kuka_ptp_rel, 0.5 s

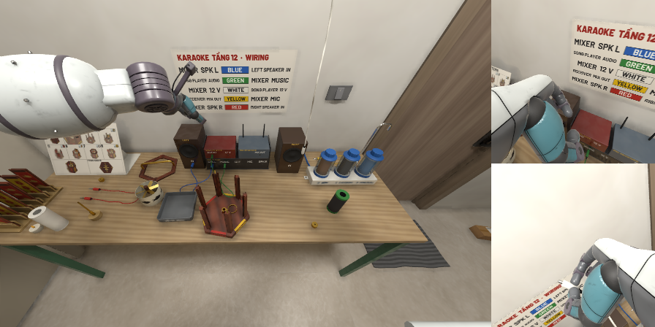R joints 119 54 -67 112 68 -82 117, 674 -173 815, 52 62 -58, 77 -64 0, 0, tips 26 44 133, 29 68 135, 9 55 79. L joints 109 58 -98 126 48 -74 127, 674 173 431, 36 -43 -83, -76 -65 0, 15, tips 24 -33 133, 26 -83 135, 9 -55 93. Torso joints 560. Base. Head 0 45. Camera 121 -1 743, 71 0 -71, 0 -100 0

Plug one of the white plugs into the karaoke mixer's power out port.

R: PTP_REL {A1 -0.02, A2 0.17, A3 0.05, A4 0.06, A5 0.07, A6 0.06, A7 -0.06}
L: PTP_REL {A1 0.03, A2 -0.11, A3 0.01, A4 0.06, A5 -0.01, A6 -0.15, A7 0.09}
L: GRIP(15.1)
